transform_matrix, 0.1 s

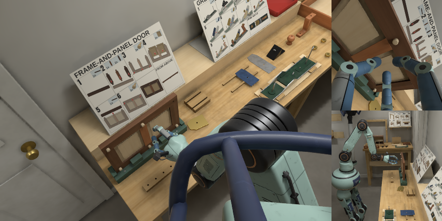R 499 216 1069, 88 38 -29, 47 -75 47, 24, tips 0 -20 147, 18 10 147, -17 10 147. Base. Camera 26 263 1890, 56 -11 -82, -32 -94 -10
matrix: 0.040 0.471 0.881 0.499 0.545 -0.750 0.375 0.216 0.837 0.465 -0.287 1.069; gripper: 0.024; thumb: 0.000 -0.020 0.147; index: 0.018 0.010 0.147; middle: -0.017 0.010 0.147
base: 0.000 0.000 0.000

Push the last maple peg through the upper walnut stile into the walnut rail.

matrix: 0.244 0.583 0.775 0.491 0.626 -0.705 0.333 0.206 0.740 0.404 -0.537 1.036; middle: -0.017 0.009 0.147
